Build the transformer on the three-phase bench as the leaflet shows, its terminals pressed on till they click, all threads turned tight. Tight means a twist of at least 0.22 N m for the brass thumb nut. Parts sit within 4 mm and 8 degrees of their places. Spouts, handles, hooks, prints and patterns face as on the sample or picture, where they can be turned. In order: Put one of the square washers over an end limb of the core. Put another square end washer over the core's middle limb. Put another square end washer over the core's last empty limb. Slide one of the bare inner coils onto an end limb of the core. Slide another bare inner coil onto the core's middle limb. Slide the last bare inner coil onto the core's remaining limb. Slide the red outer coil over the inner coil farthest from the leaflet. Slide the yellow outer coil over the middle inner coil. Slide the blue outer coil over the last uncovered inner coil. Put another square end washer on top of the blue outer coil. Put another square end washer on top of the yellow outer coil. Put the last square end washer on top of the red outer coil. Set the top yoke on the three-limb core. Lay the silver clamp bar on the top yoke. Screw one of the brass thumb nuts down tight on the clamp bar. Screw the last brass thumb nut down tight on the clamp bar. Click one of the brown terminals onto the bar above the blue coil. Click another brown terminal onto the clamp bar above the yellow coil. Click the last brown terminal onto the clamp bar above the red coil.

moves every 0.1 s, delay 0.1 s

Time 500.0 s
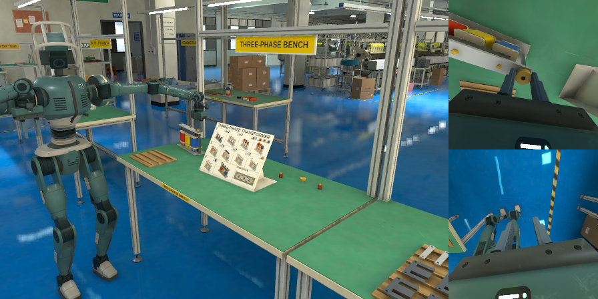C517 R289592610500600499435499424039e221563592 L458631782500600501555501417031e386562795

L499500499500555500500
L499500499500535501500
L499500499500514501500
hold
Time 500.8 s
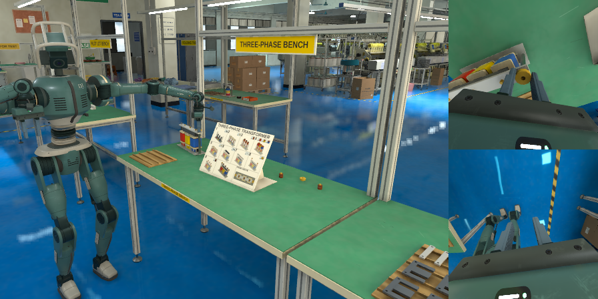C517 R289592610500600499435499424039e221563592 L458631782500600501496501400035e386562795

hold
L500500501500496500500
L500500500500477500500
Re500500499 L500500500500456500500e501497499
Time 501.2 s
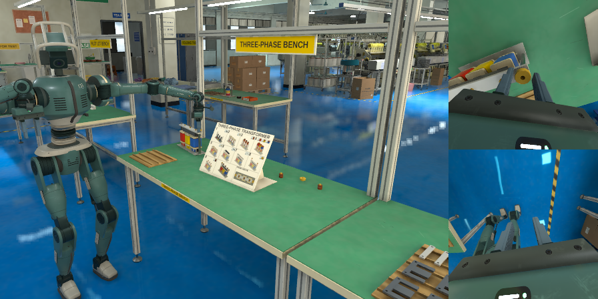C517 R289592610500600499435499424039e221563592 L458631782500600501501501400040e386562795

L500500500500444500500
L500499500500442500500
L500500500500442500500
L500500500500442500500
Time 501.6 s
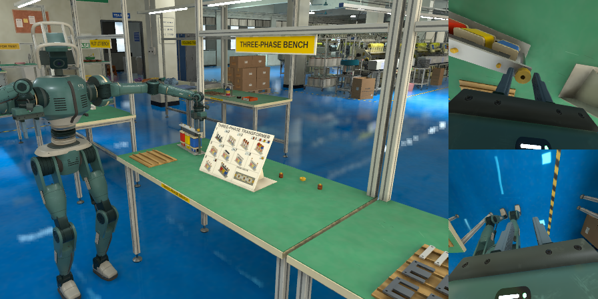C517 R289592610500600499435499424039e221563592 L458631781499600501572501430040e386562795

L500500500500442500500
L500500501500442500500
L500500501500442500500
Re500500499 L500500500500442500500e500497499
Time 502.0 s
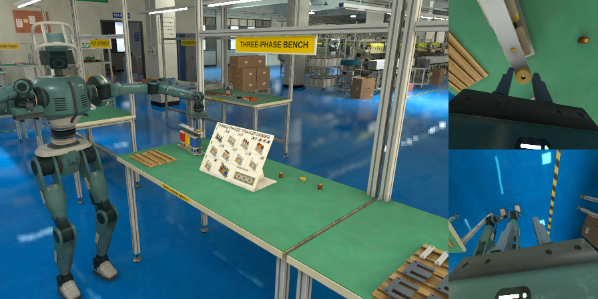C517 R289592610500600499435499424039e221563592 L458631782499600501600501506040e386562795

L500500500500442500500
L500500500500441500500
L500500500500442500500
L500500500500442500500
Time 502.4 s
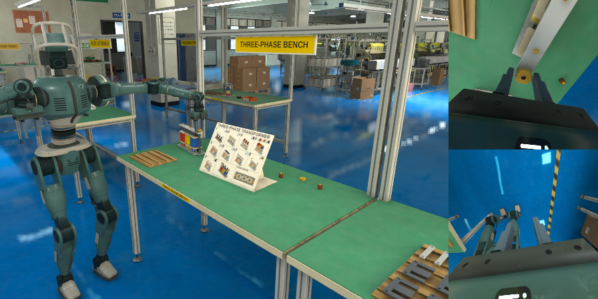C517 R289592610500600499435499424039e221563592 L458631782499600501562500578040e386561795

L500500500500442500500
L500500500500441500500
L500500500500442500500
Re500500499 L500500500500442500500e500497500
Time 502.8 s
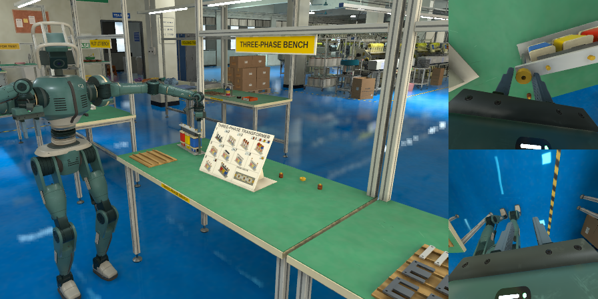C517 R289592610500600499435499424039e221563592 L458631782499600500483499599040e386562795

L500500500500442500500
L500499499500442500500
L500500500501442500500
L500500501501442500500
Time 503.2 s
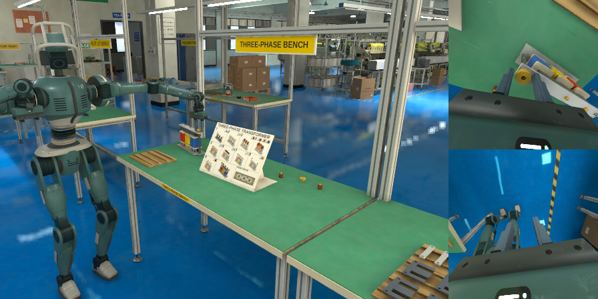C517 R289592610500600499435499424039e221563592 L458631782499600500416499554040e386561795

L500500500500442500500
L500500500500442500500
L500500500500442500500
L500500500500441500500e501497500
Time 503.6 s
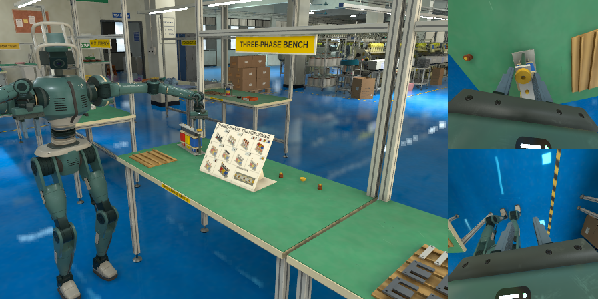C517 R289592610500600499435499424039e221563592 L458631782499600501403499474040e386561795

Re502501500 L500500500500442500500
L500500500500446500460
L500501500500465500500
hold
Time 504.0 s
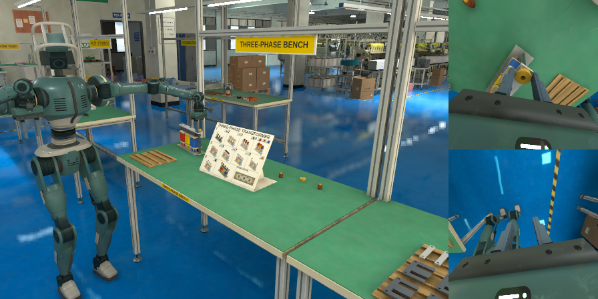C517 R289592610500600499435499424039e221564592 L458631782499600501450500413032e386561795

L500501500500498500500
hold
hold
L500501500500523500500e500498501
L500501500500546500500
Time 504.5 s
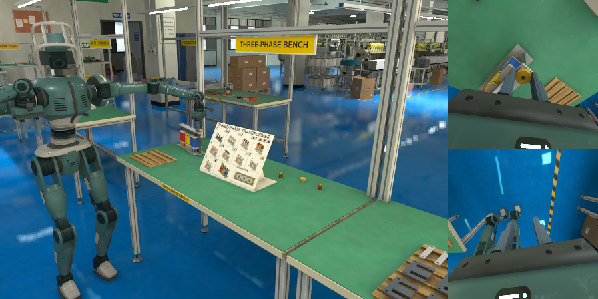C517 R289592610500600499435499424039e221564592 L458631782499600501455500411031e386561795

L500501500500557500500
L500501500500558500500
L500501500500558500500
L500501500500558500500
